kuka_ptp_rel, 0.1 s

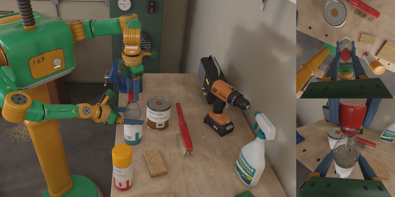R joints 71 7 -106 78 41 -7 -145, 407 180 1009, 28 84 -46, 95 -31 1, 68. L joints 105 39 -92 86 -80 98 124, 402 169 1119, 1 0 -100, 97 -25 1, 33. Torso joints 912. Camera 944 -365 1665, -53 61 -59, 74 67 3

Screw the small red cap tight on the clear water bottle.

R: GRIP(63.0)
L: PTP_REL {A1 -0.46, A2 -0.10, A3 0.66, A4 -0.07, A5 -0.40, A6 0.40, A7 -10.91}
L: GRIP(24.5)
